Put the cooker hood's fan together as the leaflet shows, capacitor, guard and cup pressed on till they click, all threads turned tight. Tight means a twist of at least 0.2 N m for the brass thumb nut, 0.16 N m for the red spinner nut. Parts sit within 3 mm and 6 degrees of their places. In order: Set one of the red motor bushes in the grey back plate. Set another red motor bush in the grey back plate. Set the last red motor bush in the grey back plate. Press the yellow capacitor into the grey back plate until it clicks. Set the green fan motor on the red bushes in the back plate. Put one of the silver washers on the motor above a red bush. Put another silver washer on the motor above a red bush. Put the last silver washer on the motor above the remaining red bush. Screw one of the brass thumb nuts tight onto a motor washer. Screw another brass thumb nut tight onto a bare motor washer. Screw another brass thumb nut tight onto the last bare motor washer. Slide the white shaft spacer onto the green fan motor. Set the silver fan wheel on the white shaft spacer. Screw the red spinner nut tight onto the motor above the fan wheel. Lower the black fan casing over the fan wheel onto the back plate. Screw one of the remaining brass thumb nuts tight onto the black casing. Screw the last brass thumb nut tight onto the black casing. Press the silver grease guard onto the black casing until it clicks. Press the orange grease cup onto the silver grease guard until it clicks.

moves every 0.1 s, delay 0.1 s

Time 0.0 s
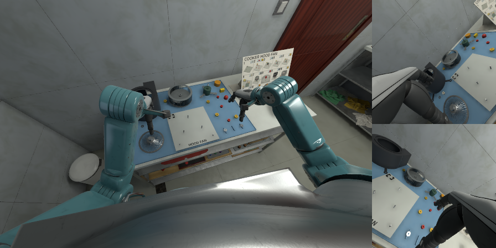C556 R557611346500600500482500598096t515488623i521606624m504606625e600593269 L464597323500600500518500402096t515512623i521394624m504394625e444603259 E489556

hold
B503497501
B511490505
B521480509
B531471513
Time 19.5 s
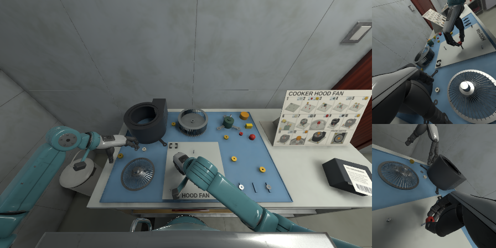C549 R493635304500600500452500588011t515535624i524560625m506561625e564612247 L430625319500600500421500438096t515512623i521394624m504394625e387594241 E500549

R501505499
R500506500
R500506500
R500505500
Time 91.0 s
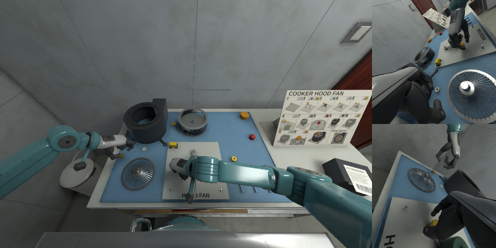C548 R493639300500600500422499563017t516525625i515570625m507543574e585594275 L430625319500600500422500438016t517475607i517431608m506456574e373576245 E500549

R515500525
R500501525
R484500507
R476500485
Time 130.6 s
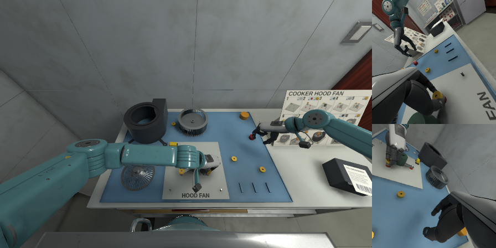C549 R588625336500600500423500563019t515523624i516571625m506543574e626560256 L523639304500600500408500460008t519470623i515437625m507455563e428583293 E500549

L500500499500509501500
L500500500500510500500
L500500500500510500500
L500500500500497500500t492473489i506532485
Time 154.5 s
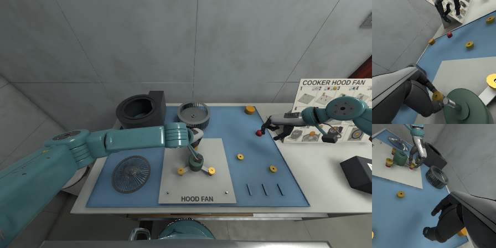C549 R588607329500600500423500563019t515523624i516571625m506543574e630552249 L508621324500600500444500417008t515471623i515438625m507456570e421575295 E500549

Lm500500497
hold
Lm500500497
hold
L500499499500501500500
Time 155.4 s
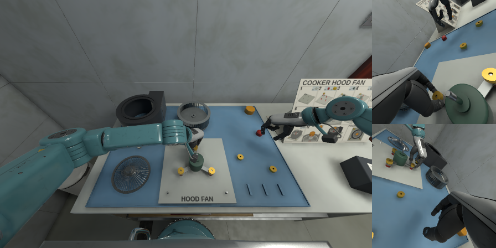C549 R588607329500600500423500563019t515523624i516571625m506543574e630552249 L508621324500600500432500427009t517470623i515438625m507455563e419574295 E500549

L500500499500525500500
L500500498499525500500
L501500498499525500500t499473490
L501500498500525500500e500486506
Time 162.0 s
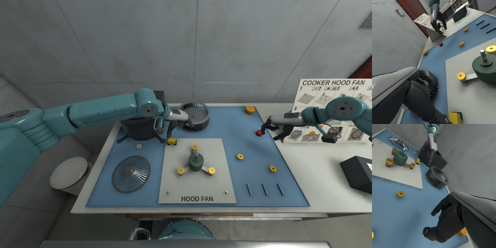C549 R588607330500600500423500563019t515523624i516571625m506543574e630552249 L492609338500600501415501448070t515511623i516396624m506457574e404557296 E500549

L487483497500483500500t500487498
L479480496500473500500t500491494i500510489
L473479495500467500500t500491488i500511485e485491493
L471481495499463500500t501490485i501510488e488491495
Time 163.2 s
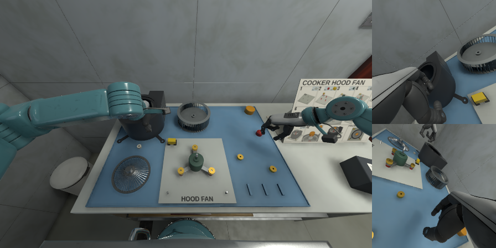C549 R588607330500600500423500563019t515523624i516571625m506543574e630552249 L460591333501600500535500406019t517478606i517430608m506457574e397551294 E500549

L469503495499461501500t500499500i500501500m500500501e502471505
L470510495499463501500i500499500e502475503
L475525496500468500500e502484502
L481540496500475500500e507493504
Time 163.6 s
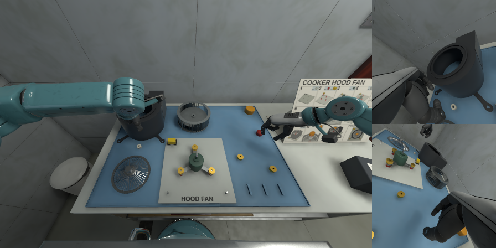C549 R588607329500600500423500563019t515523624i516571625m506543574e630552249 L447593330500600500580500440016t516475606i517432607m506457574e397540295 E500549

L489551498500486501500e508508505
L496555500e509519505
L500551499e508524503
L501541499e506523501
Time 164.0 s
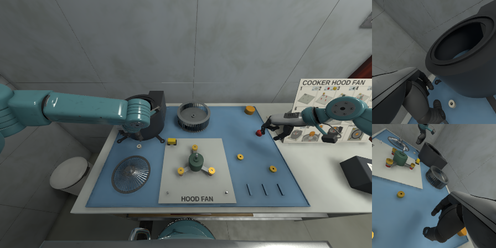C549 R588607329500600500423500563019t515523624i516571625m506543574e630552249 L441613329499600500592501460017t516476606i517431607m506457575e400542297 E500549

L501528500e505515501
L500518500
L500508500
L500502500500500499500
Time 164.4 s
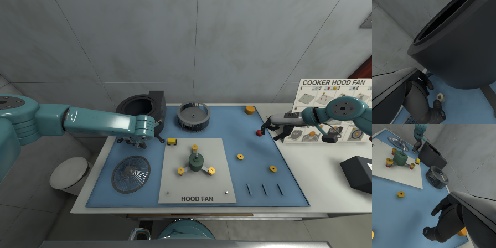C549 R588607329500600500423500563019t515523624i516571625m506543574e630552249 L441627329499600500592501460017t516476606i517431607m506457575e403549298 E500549

hold
hold
L500502500500498500500
L500505500500496500500
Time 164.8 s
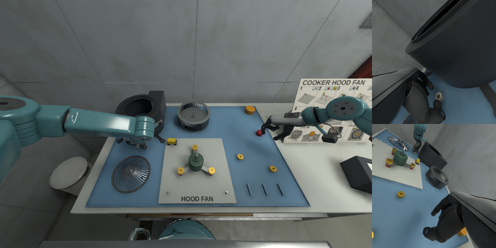C549 R588607329500600500423500563019t515523624i516571625m506543574e630552249 L441627329500600500592500460017t516476606i517431607m506457575e403549297 E500549

L501508500500496500500
L501509500500497500500t501497500i500502500
L500507500500498500500t501495500i500505500
L500504500
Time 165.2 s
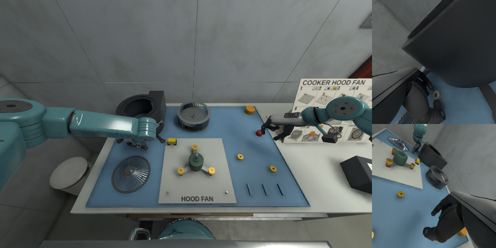C549 R588607329500600500423500563019t515523624i516571625m506543574e630552249 L442630329500600500594500465016t517475606i517431607m506457575e404552298 E500549

L500503500i500505500
Lt500498500i500505500
Li500505500
Lt500498500i500505500
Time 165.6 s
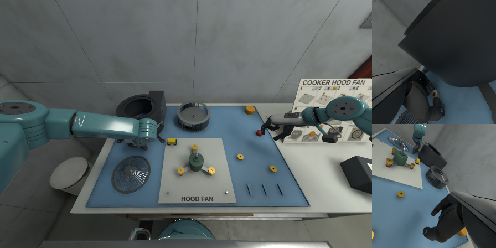C549 R588607329500600500423500563019t515523624i516571625m506543574e630552249 L442632329500600500594500465008t517470606i518438608m506457575e405553298 E500549

Lt500501500i500501500
Lt500499499i500502499m500500498
L500499500t501496498i501504498m500500497
L500493500t501495497i501504497m500500497
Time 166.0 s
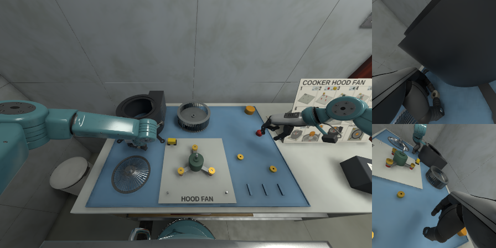C549 R588607329500600500423500563019t515523624i516571625m506543574e630552249 L442632329500600500594500465008t517471607i518439608m506457574e405553298 E500549

L500483500t500495498i501506497m500500497
L500467500t500495498m500500497e494480500
L501454500500501500500m500500497e493473500
L511447497500506500500m500500497e497471501
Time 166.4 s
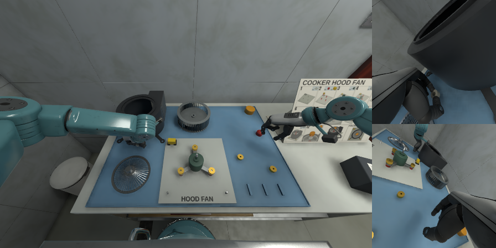C549 R588607329500600500423500563019t515523624i516571625m506543574e630552249 L441624329500600500594500465006t518469606i518439608m506457570e403548298 E500549

L524448492499513500500e505466504
L539458487499522500500m500500497e519464509
L551471483500529501500e531464512
L557481481500532500500m500500497e535472511
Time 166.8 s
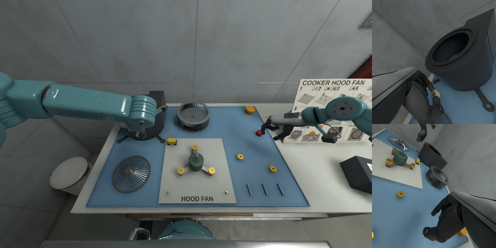C548 R588607329500600500423500563019t515523624i516571625m506543574e630552249 L454601325500600500582500443005t518468606i518439608m506457566e409530301 E500549

L559487480499534500500e535484510
L560492479499535500500e535492509
L560497480500534500500m500499499e536495508
L561500480500534499500e536502506
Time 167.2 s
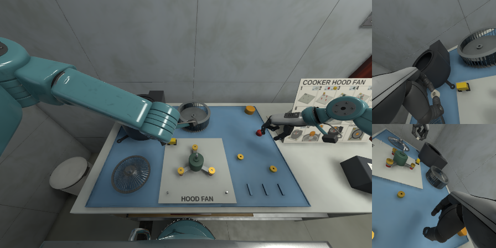C549 R588607329500600500423500563019t515523624i516571625m506543574e630552249 L480596316499600500544500410005t518468606i518439608m506457564e425525304 E500549

L559505480499534499500
L551510483500529499500
L541514486500523499500
L525515492500515499500
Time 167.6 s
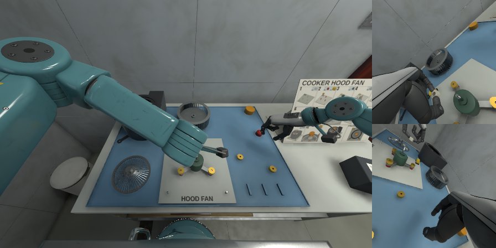C549 R588607330500600500423500563019t515523624i516571625m506543574e630552249 L503600308499600500499500400006t518468606i518439608m506456563e439529306 E500549

L510513497500507499500
L502508499
hold
hold
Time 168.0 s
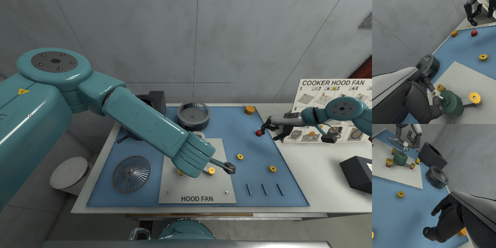C549 R588607330500600500423500563019t515523624i516571625m506543574e630552249 L508604306500600500489500401006t518468606i518439608m506456563e441532306 E500549

hold
L499502500
L499504501
L499505501
L500506500
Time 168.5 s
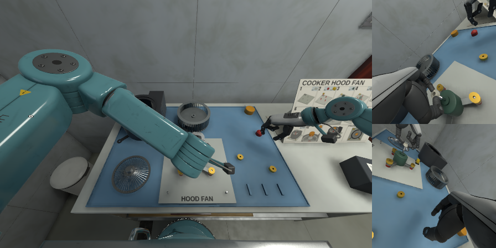C549 R588607330500600500423500563019t515523624i516571625m506543574e630552249 L508605307500600500489500401006t518468606i518439608m506456563e440532306 E500549

L500506500
L500506500
L500505500
L500505500
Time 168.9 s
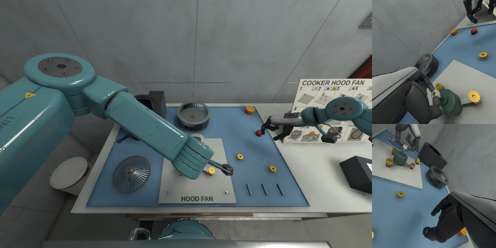C549 R588607330500600500423500563019t515523624i516571625m506543574e630552249 L507607307500600500490500401006t518468606i518439608m506456563e441534307 E500549

L500506500
L500506500e502501500
L500506500e503501500
L500506500e502503500
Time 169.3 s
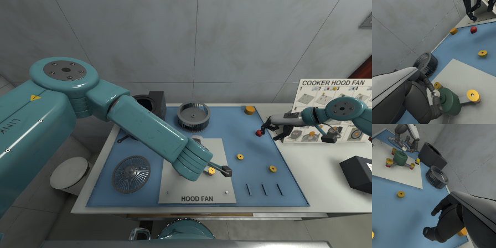C549 R588607330500600500423500563019t515523624i516571625m506543574e630552249 L507610307500600500490500401006t518468606i518439608m506456563e441535307 E500549

L500506499e502503500
L500505500
L500505500
L500506500
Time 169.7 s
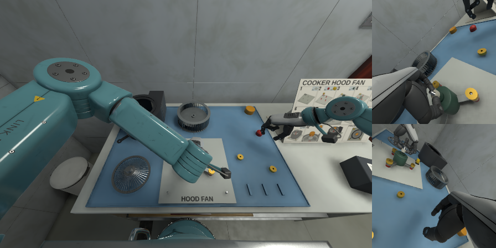C549 R588607330500600500423500563019t515523624i516571625m506543574e630552249 L507612307500600500490500401006t518468606i518439608m506456563e442536307 E500549

L500506500
L500505500
hold
hold
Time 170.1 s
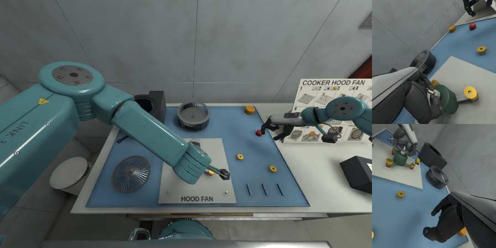C549 R588607330500600500423500563019t515523624i516571625m506543574e630552249 L507614307500600500490500401006t518468606i518439608m506456563e442538307 E500549

L500500500t499497498m500499500
L500499500t500499500i501503499
Lt500501500i500499500m500501500
L500499500m500501500
